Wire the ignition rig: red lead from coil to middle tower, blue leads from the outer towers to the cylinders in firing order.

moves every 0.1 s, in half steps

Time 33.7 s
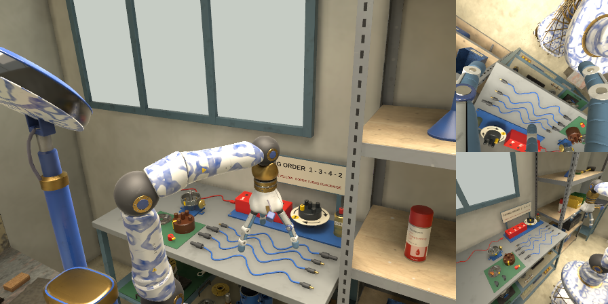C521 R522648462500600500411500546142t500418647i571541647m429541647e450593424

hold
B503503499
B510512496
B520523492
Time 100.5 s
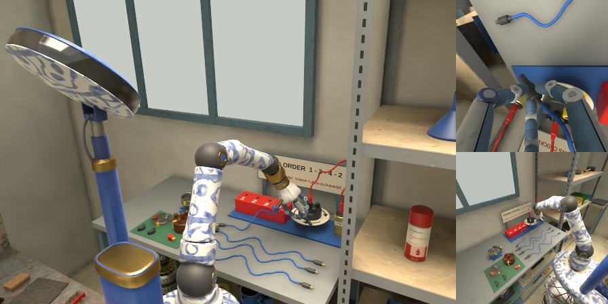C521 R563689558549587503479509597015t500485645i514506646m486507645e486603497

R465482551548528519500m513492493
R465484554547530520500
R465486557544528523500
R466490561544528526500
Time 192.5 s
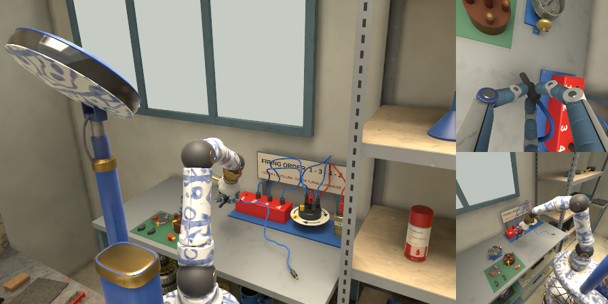C521 R489686588481585550578483560015t500485645i514506645m485505645e478598488

R540490555508464451500
R541492560506464452500t500509496i487494493m514495493
R541494562503464452500
R542500567501464452500e488532556
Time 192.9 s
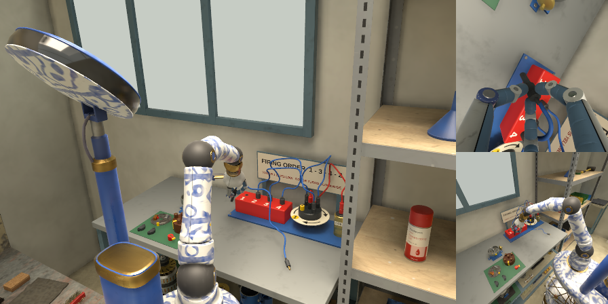C521 R499684602499586551544455578015t500485645i514506645m485505645e477602497

R543502571499466453500
R539506569498476467500
R535510562500488482500
R526514551
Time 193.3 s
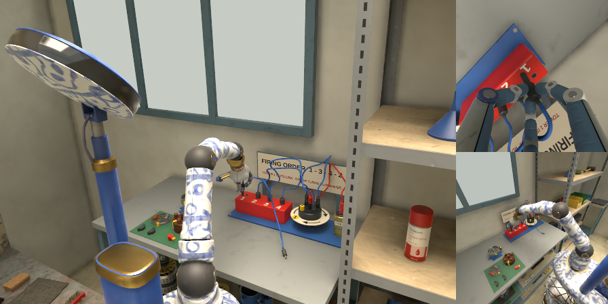C521 R508686617511585551517448584015t500485645i514506645m485506645e477611510

R516514539
R508508522
hold
hold
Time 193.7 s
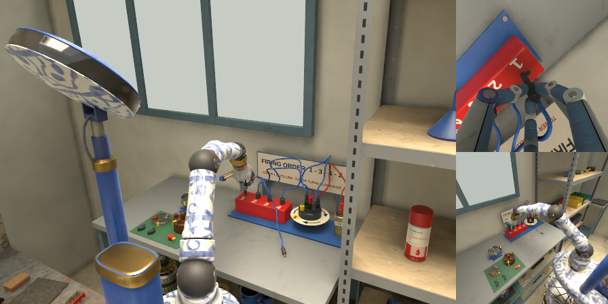C521 R510688622511585551516448584015t500485645i514506645m485506645e479615515

hold
hold
hold
R498502510496490493500
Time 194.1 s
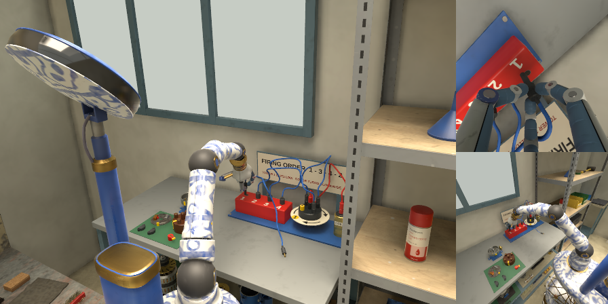C521 R510688622512585551516447583015t500485645i514506645m485506645e479615515

R497506521495480488500
R500510521498484491500
R505510515
R506508510
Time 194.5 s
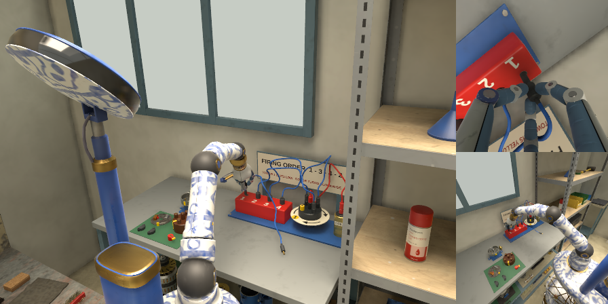C521 R510689626511585551505448585015t500485645i514506645m485506645e480618518

R507508508
R505506506
R504506505
R503508503
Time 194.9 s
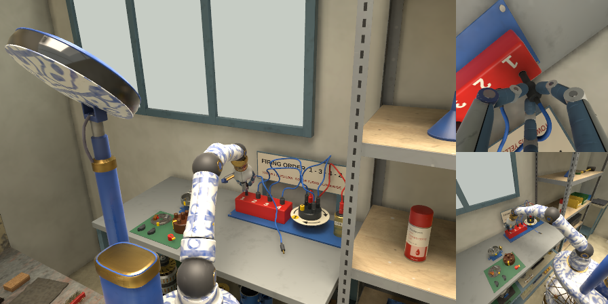C521 R511691627511585551505448585017t500485645i515506645m484506646e481620519

R500508500
R499510498
R499514498499500498500
R499508498
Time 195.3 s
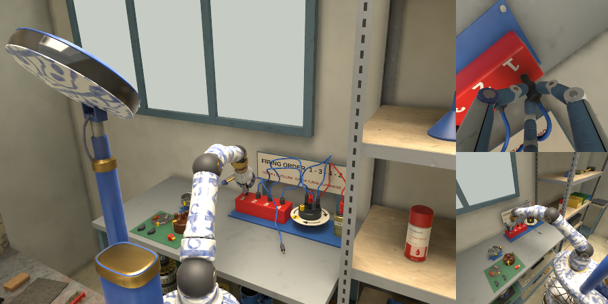C521 R511693627512585551505448585017t500485645i515506645m484506646e481620520

hold
hold
hold
R502506499t500516492i477489487m524490486
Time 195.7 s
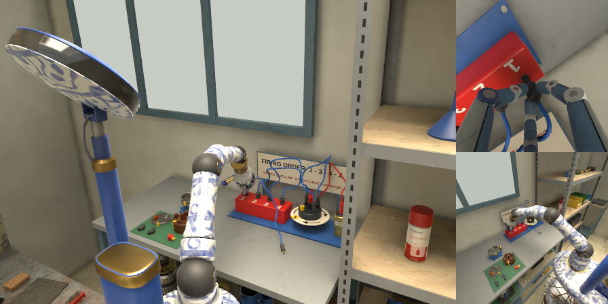C521 R511694627512585551505448585017t500485645i515507645m483506646e480620520

R502510499t500523486i469484477m532485477
R500514500t500523486i468484477m533485476
R500518500i468483476
R500522500
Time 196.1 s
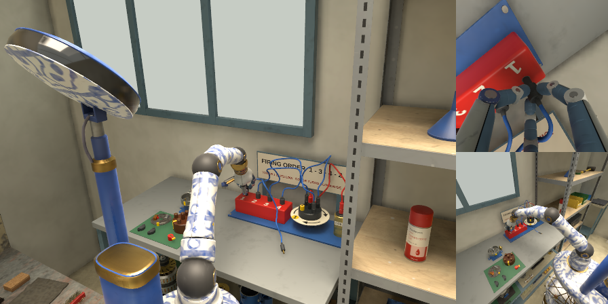C521 R511695627512585551505448585015t500488644i514508645m484506646e480620520

R500524500
R500518500
R500522500
R498528501
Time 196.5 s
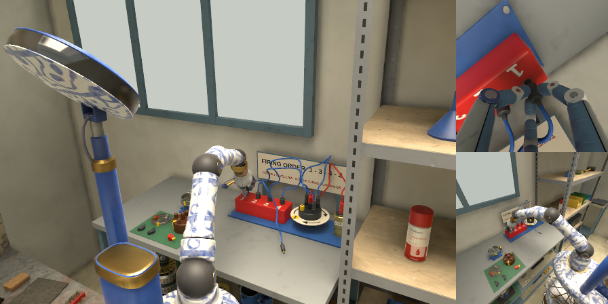C521 R512697627512585552505447585015t500489643i514509645m483506646e481621520

R498532501
R498534501
R498538501
R500542503
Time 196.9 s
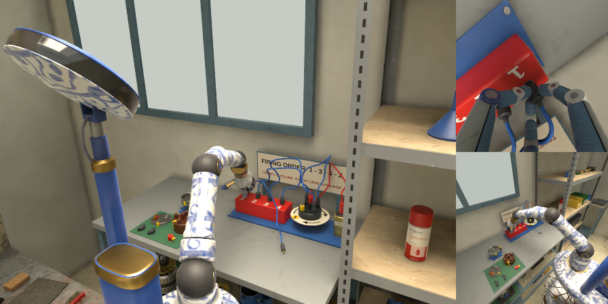C521 R511699626512584552505447585014t500490643i513511645m483507646e480621520

R500544503
R500528500
hold
hold
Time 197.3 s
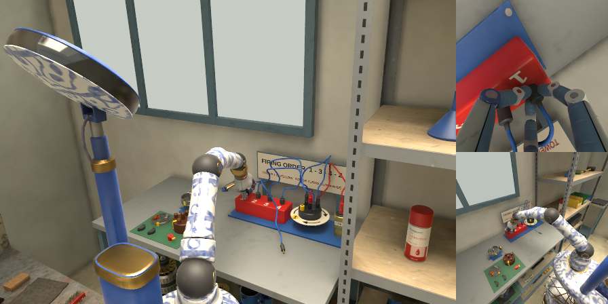C521 R511700627513584552505447584014t500490643i513511645m483507645e481621521

hold
R501518502
R500510500
R500502500
R500494500
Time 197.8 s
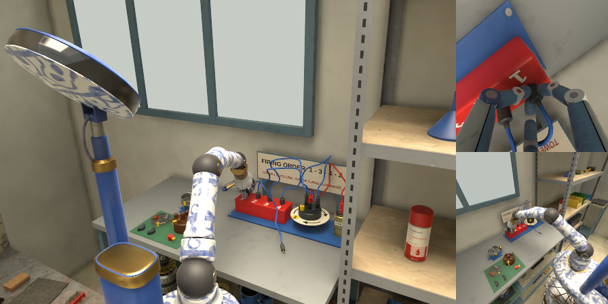C521 R511700627512585551505448585014t500490643i514510645m483506645e481621520

R500492500
R500492500
R500492497
R500492497
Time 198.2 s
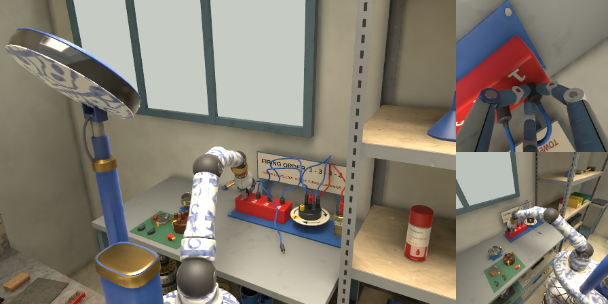C521 R511699627512585551505449586014t500488644i514508645m483505645e481621521

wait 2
R500496497t500518489i472484479m530487479
R500498497t500506496i485492491m518494491
R500496497t500492501i501501499m501503499
R499492496t500488502i507505501m495507501
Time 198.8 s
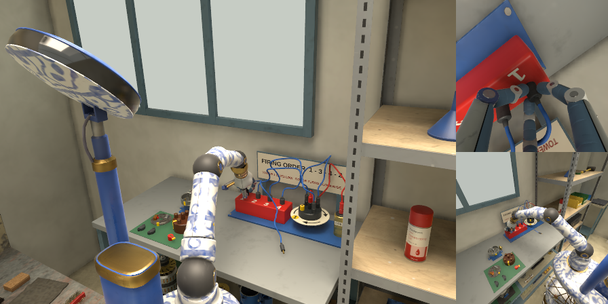C521 R511699627512585551505448585017t500486644i515508646m482505646e481621521

R497482487t500487503i508505501m494508501
R494468478t500492502i507505501m495508501
R497454469t500497501i503502501m497507501
R499442459498500501500t500504500i498499500m502501500
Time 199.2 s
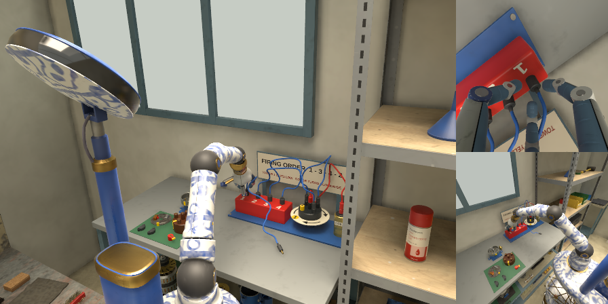C521 R510691622512585551505449586035t500474647i523513647m480513646e480616516

R504428444491500502500t500505498i495497498m504498498
R512414429481502503500t500513495i484491493m513491494
R517418419467502505500t500501500i499500500m500499500
R524430418454502505500t500506498i492496497m508495497
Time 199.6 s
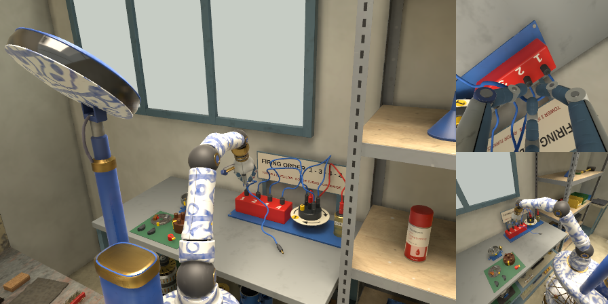C521 R513675606510593536506463593018t500482645i514508644m486508644e480609507

R539444413447502506500t500495503i506503504m494503504
R550458409444500509500m495502502
R560476408441500509500m494503503
R567496410441502509500
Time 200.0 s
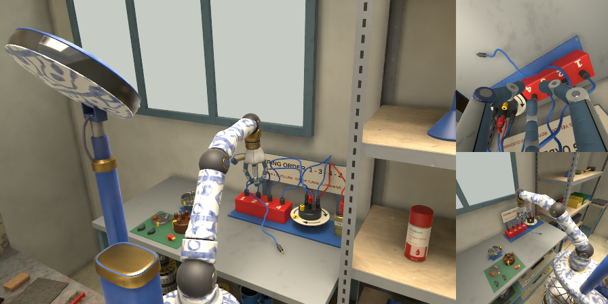C521 R522667589505600503507496600025t500479647i518510647m482510646e487614513

R567516413443502507500
R566534414446500508500
R561558421451500508500
R553578430458502507500
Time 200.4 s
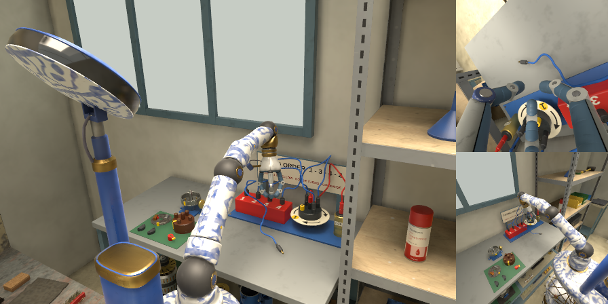C521 R537676569499593463506537593027t500479647i519510647m482511647e497626520

R541594443463502506500
R529602457467500505500
R518602471470500502500
R510594481474500501500e506564534
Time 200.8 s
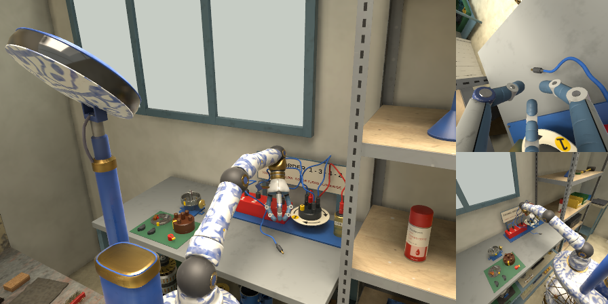C521 R542697560496582443505557582027t500479647i519510647m482511647e502637526

R504578489484500500500
R502558493
R502530496
R500510500
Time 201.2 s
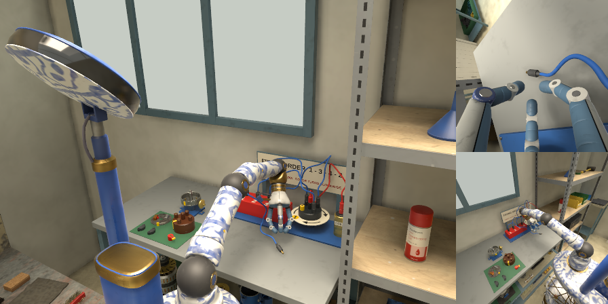C521 R543707558496579439505561579027t500479647i519510647m482511647e502643529

hold
hold
hold
hold
R496502493505486503500
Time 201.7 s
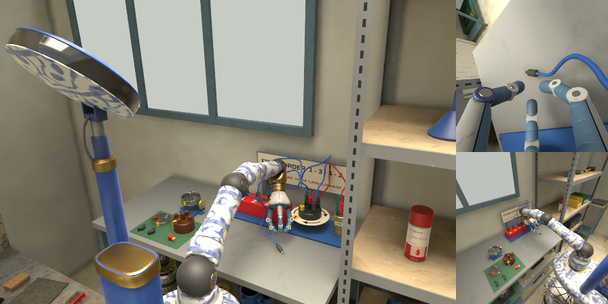C521 R543707558497580440504561579027t500479647i519510647m482511647e502643529

R491504487511474504500
R486504483514468504500
R488506486511466504500
R492506488510466502500
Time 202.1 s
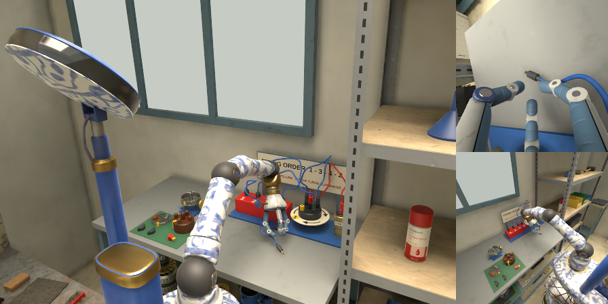C521 R541709555508585447483553583027t500479647i519510647m482511647e495630524

R492506488510466502500
R491508487510468502500
R491510487508468501500
R493512485507472499500
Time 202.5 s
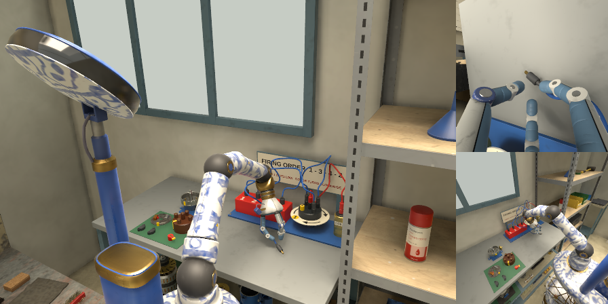C521 R539711553518588455465548580027t500479647i519510647m482511647e490621518

R494514484504480499500
R498518486
R501516489
R502510493500500500500
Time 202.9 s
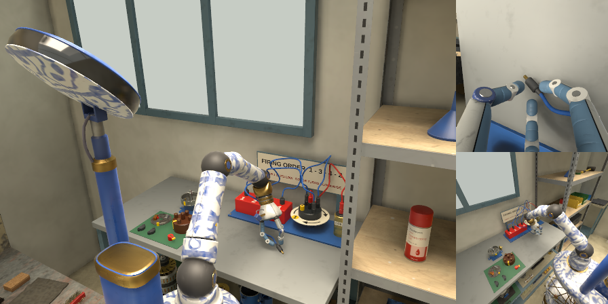C521 R539714550522588459458547578027t500479647i519510647m482511647e488618516

hold
hold
R502506496
R503514495497502500500
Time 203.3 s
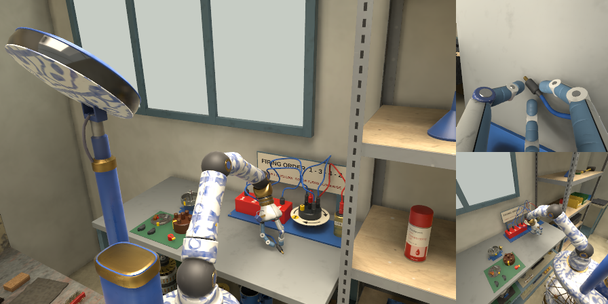C521 R539715550522588459458547578027t500479647i519510647m482511647e488618516

R503516492
R503514495
R502512493
R503510495t500504500i497498500m503498500
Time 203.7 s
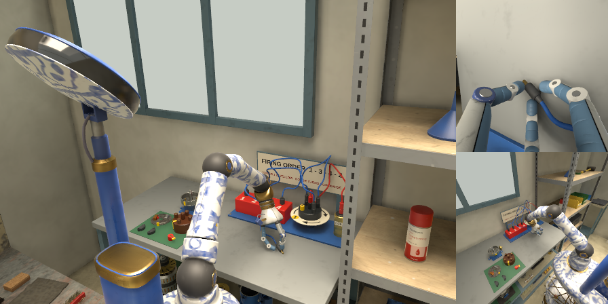C521 R540719548522588458459548578027t500479647i519510647m482511647e489619517

R503506497t500506500i495497500m505497500
R500504500
Rt500506500i495497500m505497500
R500504500t500501500i495497500m505497500
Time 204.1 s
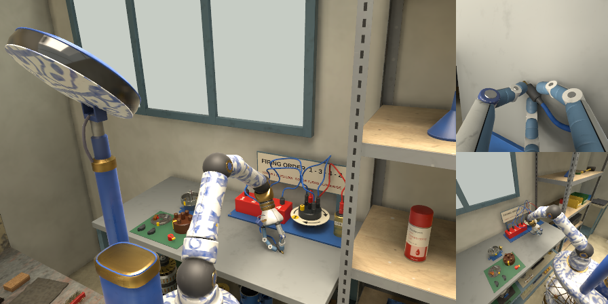C521 R540719548522588458459548578017t500483648i514508647m486508647e489619517

Rt500503498i496499498m503499498
Rt500507496i493497496m507497496
Rt500509496i491497495m508496495
Rt500509496i491496495m509496495
Ri491495495m509495495
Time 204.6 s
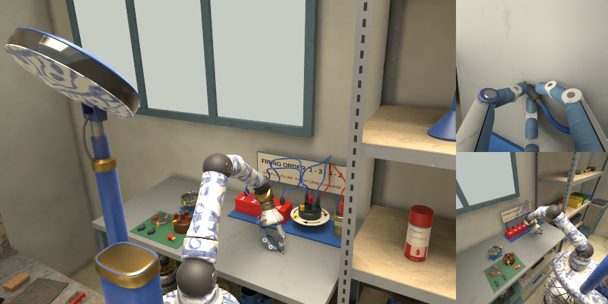C521 R540719548522588457459548578015t500484646i513507646m487507646e489620517

hold
R498500501t500510496i489494494m511494494
R498492501t500511495i487493493m513493493
R500480500502500499500
R500466500507506496500
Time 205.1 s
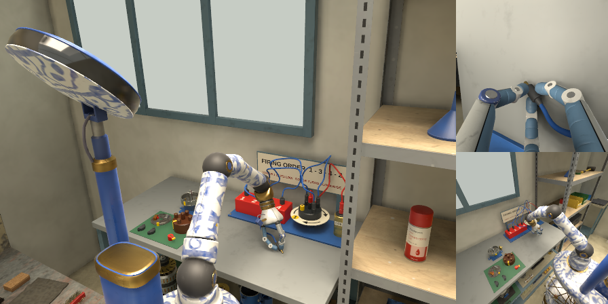C521 R540718548522588458459548578013t500486646i513507646m487507646e489619517

R501456502516512494500i486493492
R504444502525518489500
R507432505532524485500
R509426508539528484500
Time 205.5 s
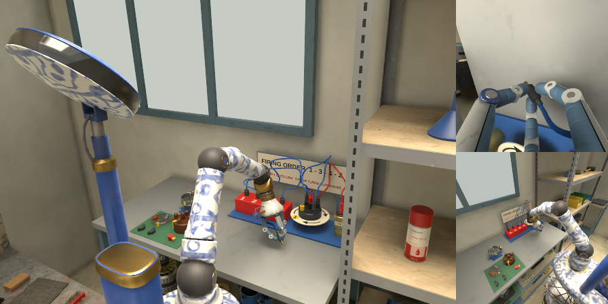C521 R541708549524592468470539587013t500486646i513506646m487507646e486610508

R512428511544530486500
R514430517545532488500
R518436521545532490500
R525442526544534493500
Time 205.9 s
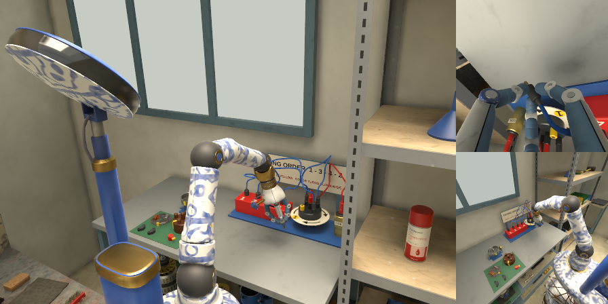C521 R544691553529596495497506600013t500486646i513506646m487507646e483601494

R528448529546534495500m514494493
R530454535547532496500
R534460539547532499500
R539466545548532503500
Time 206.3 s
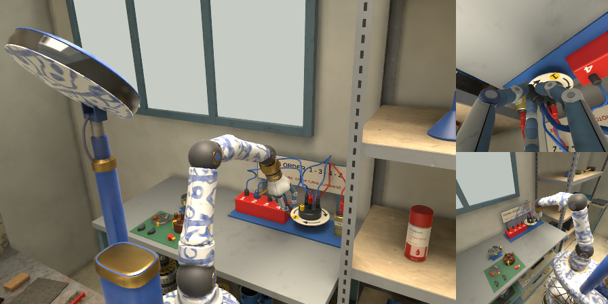C521 R551681561533593519522473594013t500486646i513506646m487507646e483598488

R542476551548530503500
R547486557548528503500
R550496560545526506500
R546504556535518507500e523518530
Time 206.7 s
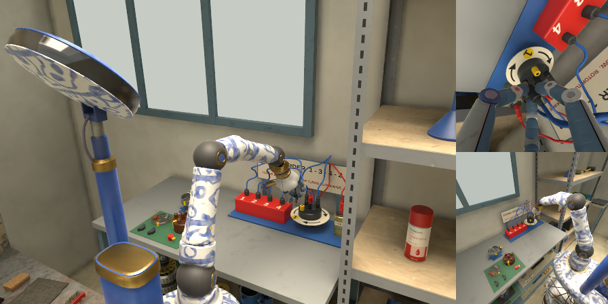C521 R559678572536585539540448576013t500486646i513506646m487507646e487600490

R539510548522510504500e523520533
R530514540511504501500
R523516533
R513510518
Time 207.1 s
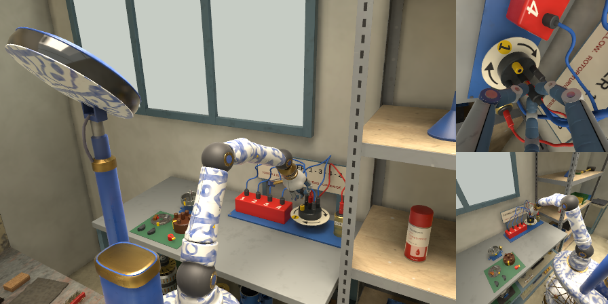C521 R567680583536580548547440564013t500486646i513506646m488507646e491604497

hold
hold
hold
hold
